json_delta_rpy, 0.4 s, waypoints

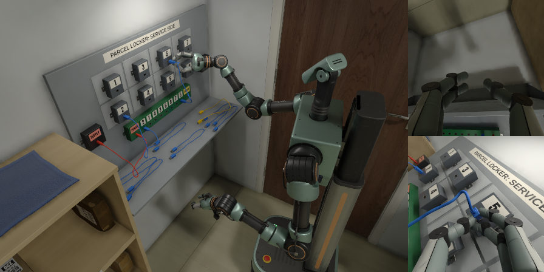R 765 -183 1246, 84 53 12, 18 -47 87, 0, tips 0 -7 143, 12 12 146, -12 -4 140. L 507 212 728, 74 -31 -59, 47 87 14, 26, tips 0 22 145, 12 -22 147, -12 -21 146. Base. Camera 86 1007 1849, 33 -71 -62, -92 -38 -5

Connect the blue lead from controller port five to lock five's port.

{"right": {"position": {"x": 6.9, "y": -0.2, "z": 0.6}, "rotation": {"roll": 0.0, "pitch": -0.1, "yaw": -0.1}, "thumb": {"thumb_x": 0.0, "thumb_y": 26.1, "thumb_z": -17.3}, "index": {"index_x": 0.0, "index_y": -33.2, "index_z": -20.9}, "middle": {"middle_x": 0.0, "middle_y": -11.7, "middle_z": -7.4}}, "left": {"position": {"x": -0.1, "y": 0.0, "z": 0.0}, "rotation": {"roll": 0.0, "pitch": -0.1, "yaw": -0.1}, "thumb": {"thumb_x": 0.0, "thumb_y": 0.1, "thumb_z": 0.0}, "index": {"index_x": 0.0, "index_y": 0.1, "index_z": -0.2}, "middle": {"middle_x": 0.0, "middle_y": -0.3, "middle_z": 0.1}}, "base": {"forward": 0.1, "left": 0.2, "turn_left": 0.0}}
